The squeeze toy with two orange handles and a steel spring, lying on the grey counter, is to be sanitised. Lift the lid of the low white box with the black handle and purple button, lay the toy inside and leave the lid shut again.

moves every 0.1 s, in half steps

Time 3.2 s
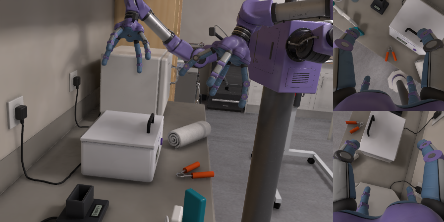C517 R459553594496584446414524545195t500390679i609500679m500609679r391500679 L540558514458588476411466532196t500610679i610500679m500390679r390500679

Rt500501500i499500500m500499500r501500500 Lt500499500i499500500m500501500r501500500
Rt500512500i488500500m500488500r512500500 L483502499509500502500t500488500i488500500m500512500r512500500
L457508496524500503500i488500500m500512500r512500500
Rt500510500i489500500m500489500r511500500 L438512495535500506500t500489500i489500500m500511500r511500500
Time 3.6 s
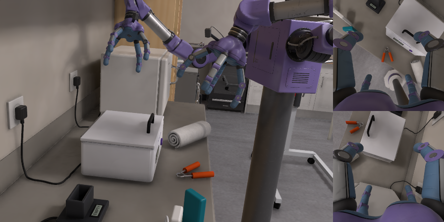C517 R459553594496584446414524545177t500402679i598500679m500598679r402500679 L534560514457589486412462528178t500599679i599500679m500401679r401500679

Rt500506499i490500499m500490499r510500499 L430512496538500508500t500494500i489500500m500511500r511500500
Rt500505500i489500500m500489500r511500500 L432510497536498510500t500495500i489500500m500511500r511500500
Rt500505500i489500500m500489500r511500500 L435510498536498510500t500495500i489500500m500511500r511500500
Rt500507500i488500500m500488500r512500500 L439514497534498511500t500494500i489500500m500511500r511500500
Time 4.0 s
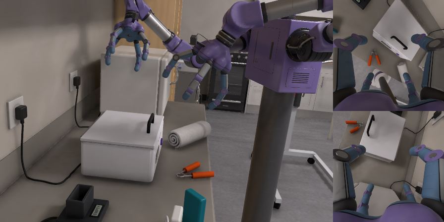C517 R459552594496584446414524545159t500408679i586500679m500586679r414500679 L520562514451587508414451515159t500592679i586500679m500414679r414500679

Rt500508500i489500500m500489500r511500500 L441514499533498511500t500493500i489500500m500511500r511500500
Rt500509500i489500500m500489500r511500500 L448514501529496512500t500492500i489500500m500511500r511500500
Rt500509500i488500500m500488500r512500500 L452514501526496511500t500491500i489500500m500511500r511500500
Rt500509500i488500500m500488500r512500500 L457516502526496511500t500491500i488500500m500512500r512500500
